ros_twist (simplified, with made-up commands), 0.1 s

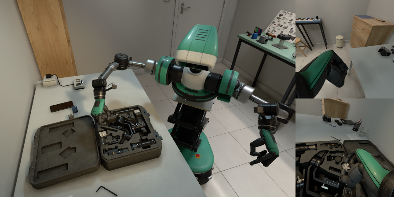R 610 -331 867, -4 37 -93, 99 13 0, 10, tips 18 29 107, 18 65 108, 6 43 74, -10 40 66, -21 39 59. L 624 375 981, 47 -39 -79, -64 -77 0, 0, tips 21 -44 80, 17 -48 124, 6 -44 74, -10 -41 66, -22 -39 59. Base. Camera 1235 215 1615, -73 -35 -58, -45 89 2

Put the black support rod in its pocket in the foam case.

right_twist: {linear: {x: 0.010, y: -0.066, z: 0.170}, angular: {x: 0.38, y: 0.05, z: -0.75}}
right_gripper: {position: 0.013}
right_thumb: {thumb_x: 0.000, thumb_y: -0.021, thumb_z: 0.001}
right_index: {index_x: 0.000, index_y: 0.036, index_z: 0.000}
right_middle: {middle_x: 0.000, middle_y: 0.000, middle_z: 0.000}
right_ring: {ring_x: 0.000, ring_y: 0.000, ring_z: 0.000}
right_little: {little_x: 0.000, little_y: 0.000, little_z: 0.000}
left_twist: {linear: {x: 0.000, y: 0.000, z: 0.000}, angular: {x: 0.00, y: 0.00, z: 0.00}}
left_gripper: {position: 0.000}
left_thumb: {thumb_x: 0.000, thumb_y: 0.000, thumb_z: 0.000}
left_index: {index_x: 0.000, index_y: 0.000, index_z: 0.000}
left_middle: {middle_x: 0.000, middle_y: 0.000, middle_z: 0.000}
left_ring: {ring_x: 0.000, ring_y: 0.000, ring_z: 0.000}
left_little: {little_x: 0.000, little_y: 0.000, little_z: 0.000}
cmd_vel: {linear: {x: 0.000, y: 0.000}, angular: {z: 0.00}}
